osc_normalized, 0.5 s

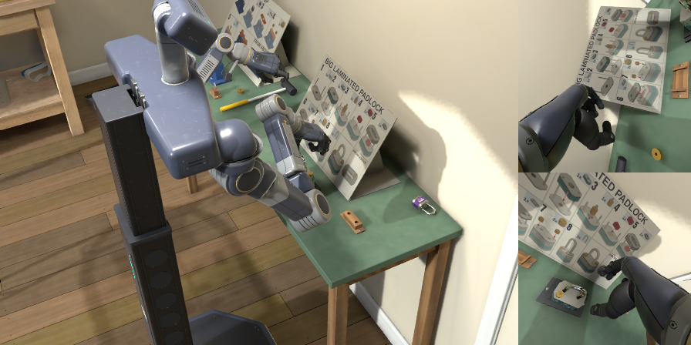R 421 65 154, 4 -1 -100, 100 -7 4, 62, tips 16 7 126, 26 84 127, 7 84 126, -10 41 65, -22 39 59. L 496 427 183, 49 13 -86, -64 73 -26, 14, tips 17 -26 106, 17 -68 108, 7 -43 74, -10 -40 66, -22 -39 59. Base. Camera -299 -1254 1346, 30 71 -64, 90 -42 -5

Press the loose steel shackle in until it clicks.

[0.108, -0.714, 0.053, -0.066, -0.201, -0.241, -0.67, 0.000, 0.000, 0.000, -0.004, 0.016, -0.003, -0.001, 0.022, -0.002, 0.000, 0.000, 0.007, 0.000, 0.000, 0.000, 0.000, -0.002, 0.001, 0.000, 0.000, 0.000, 0.69, 0.000, 0.000, 0.000, 0.000, 0.000, 0.000, 0.000, 0.000, 0.000, 0.000, 0.000, 0.000, 0.000, 0.000, 0.000, 0.000, 0.000, 0.000]
